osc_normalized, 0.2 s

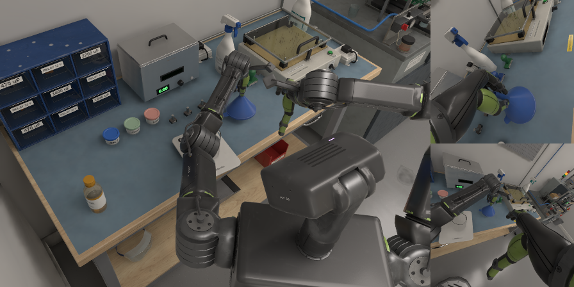R 405 51 334, 2 16 -99, 100 2 2, 96, tips 15 -22 116, 21 121 112, 4 126 110, -13 129 106, -30 124 85. L 722 147 128, -2 -8 -100, -100 -2 2, 10, tips 15 -32 124, 21 -57 126, 3 -57 126, -13 -52 121, -27 -53 109. Camera -297 184 1004, 65 3 -76, 10 -99 5

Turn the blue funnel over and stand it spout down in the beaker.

[0.233, 0.072, 0.085, 0.205, -0.031, 0.027, -1.00, -0.001, -0.125, -0.068, 0.005, 0.068, -0.031, -0.002, 0.035, -0.008, 0.000, 0.000, 0.000, 0.000, 0.000, 0.000, -0.026, 0.025, 0.089, -0.190, 0.043, 0.016, 1.00, 0.000, 0.000, 0.000, 0.000, 0.000, 0.000, 0.000, 0.000, 0.000, 0.000, 0.000, 0.000, 0.000, 0.000, 0.000]
